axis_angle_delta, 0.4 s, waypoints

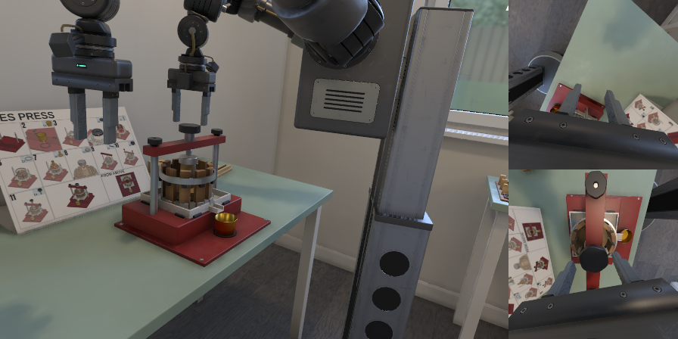R 419 27 1045, 0 0 -100, -100 4 0, 67. L 429 370 1054, 0 0 -100, 100 2 0, 44. Base. Camera 47 845 1174, 22 -94 -27, -96 -25 9

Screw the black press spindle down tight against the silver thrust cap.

right position: 1.2 -3.9 3.9; rotation: 0.09 0.34 0.94 0.1; gripper: 6.8
left position: 0.0 0.0 0.0; rotation: -0.39 0.84 0.38 0.1
base: 0.0 0.0 0.0
